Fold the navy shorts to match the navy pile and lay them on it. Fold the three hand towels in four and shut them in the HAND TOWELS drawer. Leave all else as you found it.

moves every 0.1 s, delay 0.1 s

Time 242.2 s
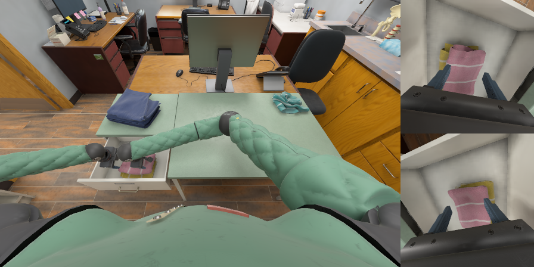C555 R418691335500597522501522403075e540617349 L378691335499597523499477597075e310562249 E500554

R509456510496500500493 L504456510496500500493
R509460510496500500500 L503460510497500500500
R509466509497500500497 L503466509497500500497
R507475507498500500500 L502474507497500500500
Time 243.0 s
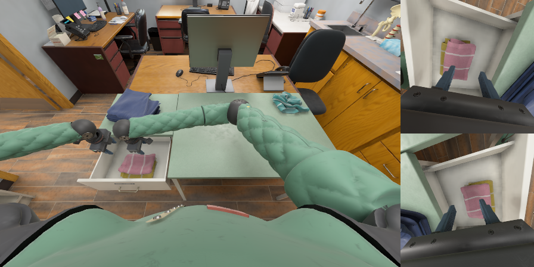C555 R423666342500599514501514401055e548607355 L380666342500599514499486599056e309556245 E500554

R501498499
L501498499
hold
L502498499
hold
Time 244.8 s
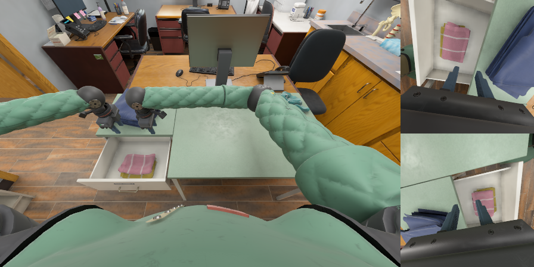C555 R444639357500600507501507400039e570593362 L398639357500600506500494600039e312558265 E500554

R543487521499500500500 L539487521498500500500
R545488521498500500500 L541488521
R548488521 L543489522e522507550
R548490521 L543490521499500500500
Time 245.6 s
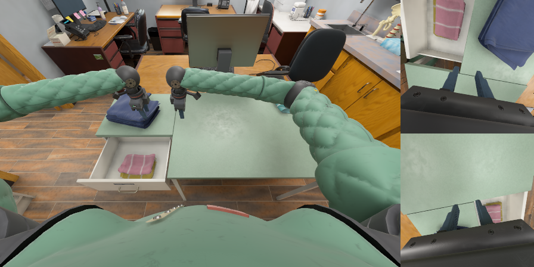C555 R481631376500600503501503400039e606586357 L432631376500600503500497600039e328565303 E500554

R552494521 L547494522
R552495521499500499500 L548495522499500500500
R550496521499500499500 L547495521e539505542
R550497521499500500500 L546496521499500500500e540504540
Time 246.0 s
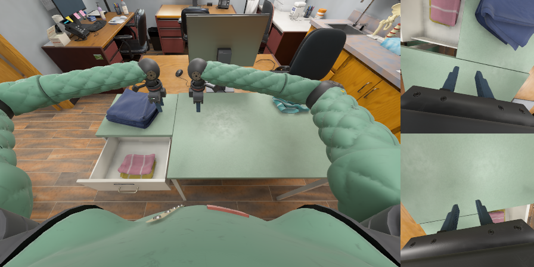C555 R502629385500600502501502400039e623582350 L451629385500600501500499600039e342568322 E500554

R550497520499500500500 L545497520e541505537
R548498520 L545499519e541507534
R548498521 L545499520e543506533
R548499520 L545499520e544506531
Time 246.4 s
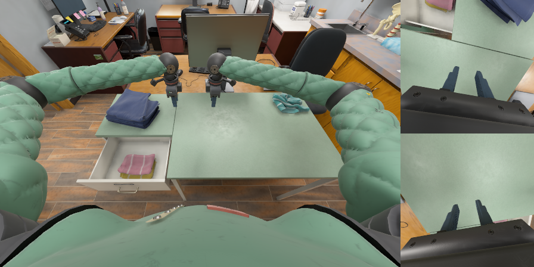C555 R522628394500600500501500400039e637579342 L470629394500600499500501600039e358569337 E500554

R548498520 L546498520e545506529
R548499520 L547498520e547504528
R547499520 L546499520
R547499520 L545499520
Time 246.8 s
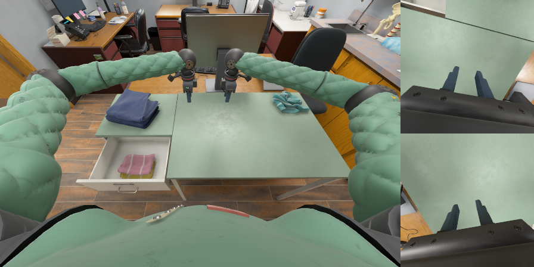C555 R542628403500600500501500400039e649576334 L489629403499600499500501600039e375570348 E500554

R547500519 L545500519
R547500520e513495489 L545500519
R547500520e511493491 L546501519
R547499520 L546501519
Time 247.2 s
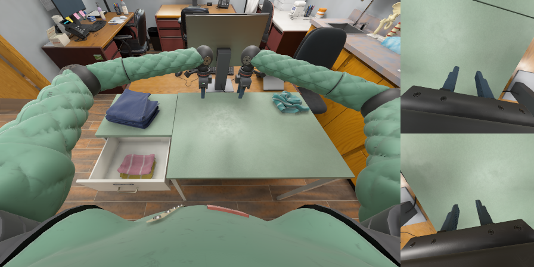C555 R562629412500600500501500400039e657574327 L508629412499600499500501600039e394571357 E500554

R545501518 L545501518e553501514
R542501517 L542501517
R536501514 L537501515
R528500511 L527501510
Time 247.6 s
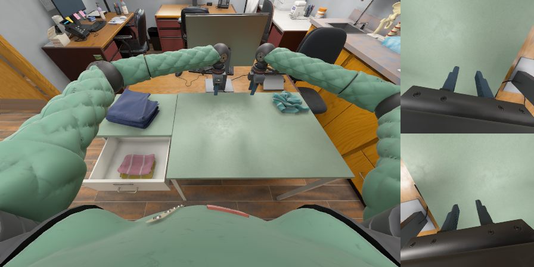C555 R581630420500600500501500400039e662571322 L526630420499600499500501600039e413571363 E500554

R519500507 L518500507
R508499503 L508499503
hold
hold
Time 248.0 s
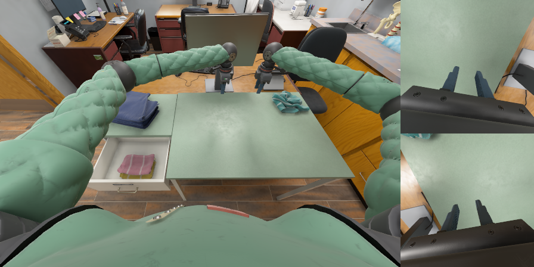C555 R590631424500600500501500400039e663571320 L535631424499600500500500600039e422571365 E500554

hold
hold
hold
hold
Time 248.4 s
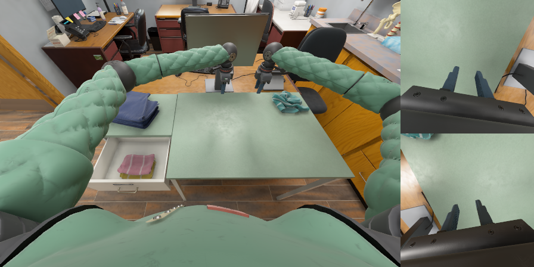C555 R590631424500600500501500400039e663571320 L535631424500600500500500600039e423571365 E500554

R497498499 L498499499
hold
hold
hold
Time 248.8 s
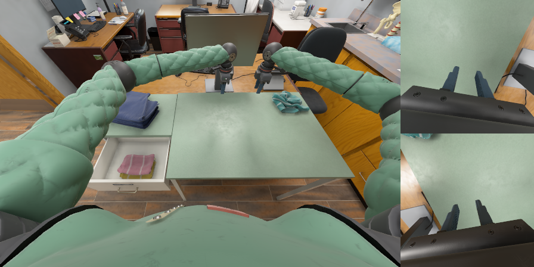C555 R590631424500600500501500400039e663571320 L535631424500600500500500600039e422571365 E500554

L499498498
B500499500
B500496500
B500490500
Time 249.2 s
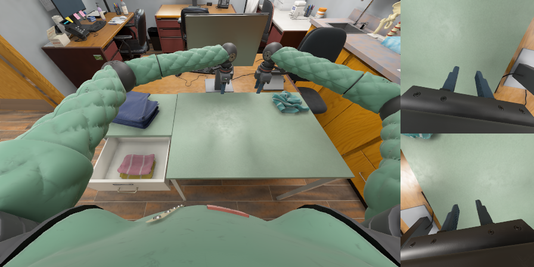C555 R590631424500600500501500400039e663571320 L535631424500600500500500600039e422571365 E500554

B500484500
B501479500
B501473499
B501468499
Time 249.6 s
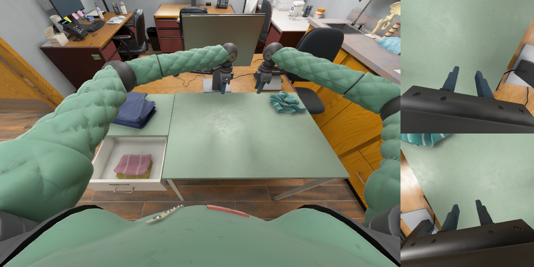C555 R590631424500600500501500400039e663571320 L536631424500600500500500600039e422571365 E500554

B501465500
B501460500
B501457499
B501453499
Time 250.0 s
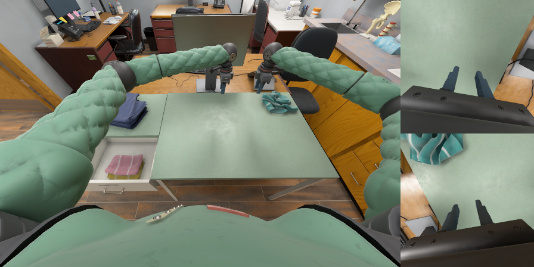C555 R590631424500600500501500400039e661571320 L535631424500600500500500600039e421571364 E500554

B501450499
B501448499
B502447499
B502446499
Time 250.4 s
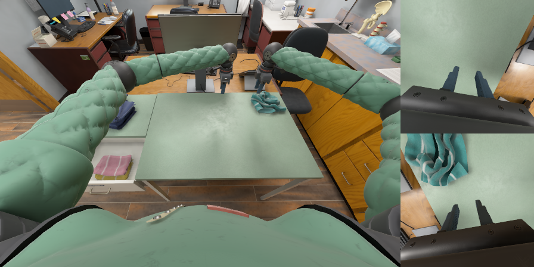C555 R590631424500600500501500400039e660571320 L535631424499600500500500600039e420571365 E500554

B501445499
B501445499
B501446499
B501449498
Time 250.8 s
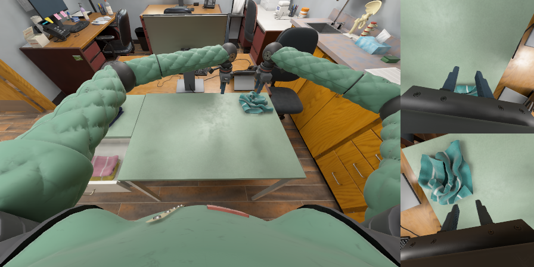C555 R590631424500600500501500400039e660571320 L535631424499600500500500600039e420571364 E500554

B501450499
B502452499
B501455499
B501460499
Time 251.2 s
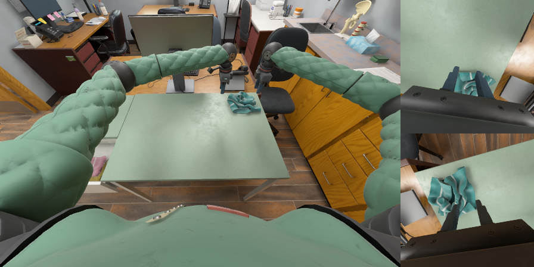C555 R589631424500600500501500400039e660571320 L535631424499600500500500600039e419571364 E500554

B501463500
B501468500
B501473499
B501477499
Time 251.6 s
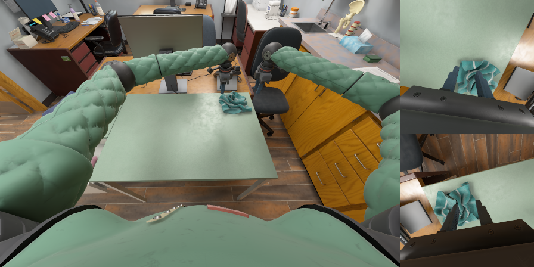C555 R589631424500600500501500400039e661571320 L534631424499600500500500600039e420571364 E500554

B500482500
B500488500
hold
hold
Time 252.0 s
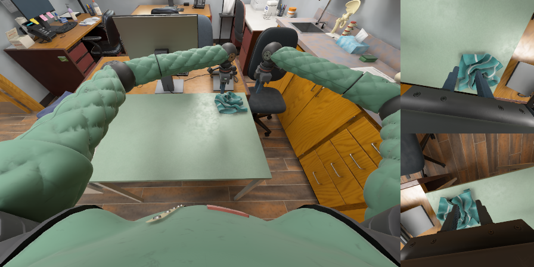C555 R589631424500600500501500400039e662571320 L534631423499600500500500600039e421571364 E500554

hold
hold
hold
hold
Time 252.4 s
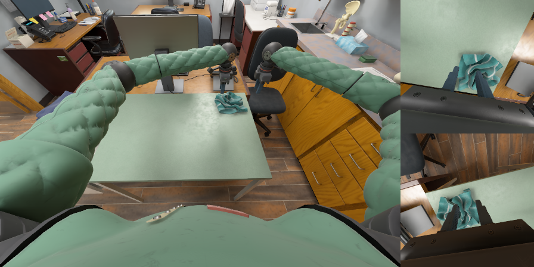C555 R590631424500600500501500400039e663571320 L535631424500600500500500600039e423571364 E500554

hold
hold
hold
L498498498
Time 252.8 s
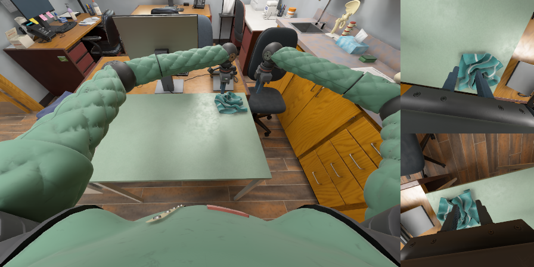C555 R590631424500600500501500400039e663571320 L535631424499600500500500600039e422571365 E500554

L499499496501503501500
L499500494502506502500
L500501491503510503500
L500502489504513504500
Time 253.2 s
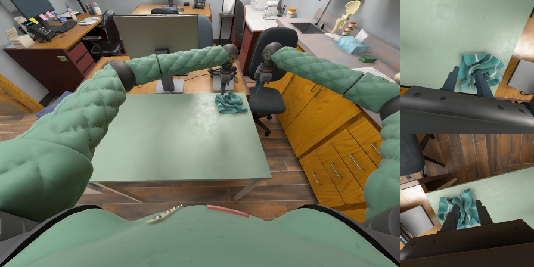C555 R590631424500600500501500400039e663571320 L535632422498600502505499600039e422571365 E500554

L500503488504515504500
L499503488504516504500
L499503487505516505500
R499498499 L500503488505516505503
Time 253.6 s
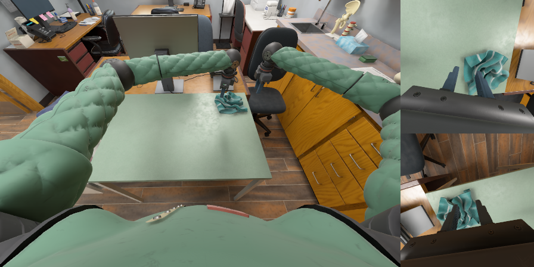C555 R590631424500600500501500400039e663571320 L535634418493599509527494596039e422570365 E500554

L501504488505517505500
L500504489504517505500e505496501
L500504489504516505500e505495501
L501504490505516504500e505497501
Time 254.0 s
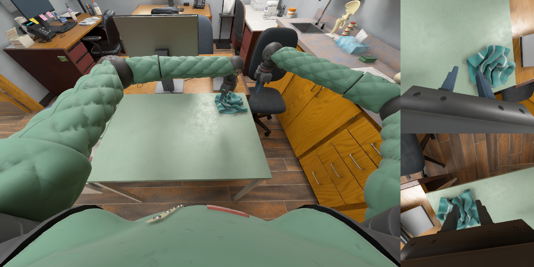C555 R590631424500600500501500400039e663571320 L536636413488598518550490586042e422567365 E500554

L501504491505516504500e506498501
L501504491504516505500
L501504492504517505500
L502506492505517505500
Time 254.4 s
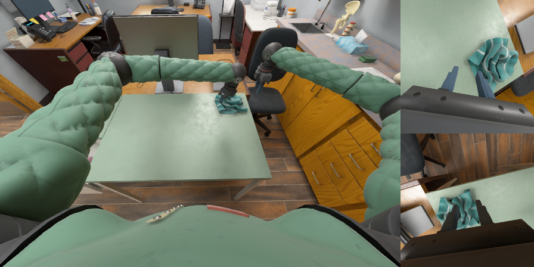C555 R590631424500600500501500400039e663571320 L537639410487595527570489571042e422565366 E500554

L501505494505516505500
L501505494505516505503
L501505496505517505500
L502505496504516504500
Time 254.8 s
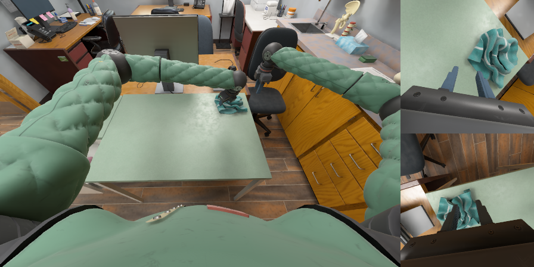C555 R590631424500600500501500400039e663571320 L537642408488592537585491551042e422563366 E500554

L502505497504516504500
L502505498505516505500
L502506499504516507500
L502505499503515508500e513495502
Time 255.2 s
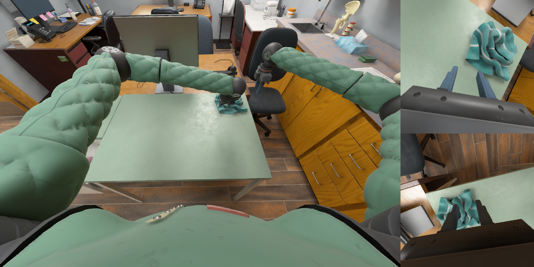C555 R590631424500600500501500400039e663571320 L539644407491589545595495530045e422561366 E500554

L501506500502513510500e519491503
L500506500501512512500e522492503
L500506500501512513500e522498502
L500505500502512513500e520499501
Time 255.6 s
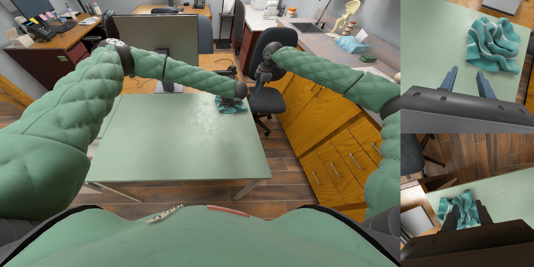C555 R590630424500600500501500400039e663571320 L539647408487586549599509511045e428555367 E500554

L500507500502512513500e521498501
L501507500501513512500e522498501
L501508500501513512500e522496501
L501506501501512512500e523496501
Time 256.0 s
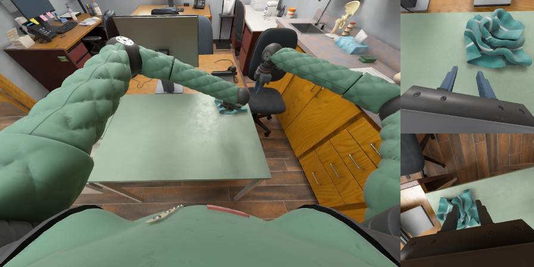C555 R590632424500600500501500400039e663572320 L540652408481582554596527493045e435554368 E500554

Re495506505 L501507501501512513500e524500500
L501506502501512513500
L501506502502512513500
L501510501502513513500
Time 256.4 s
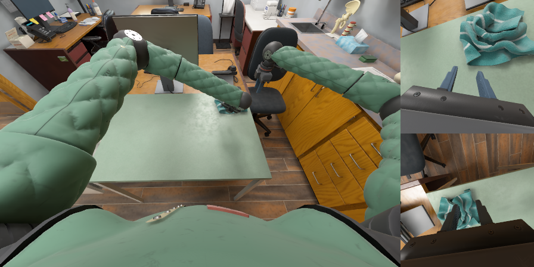C555 R589631424500600500501500400039e663571320 L540655409476577559586545477045e442550368 E500554

L502507503502513512500
L502507504501512512500
L502509503501512512500
L502509503501512513500
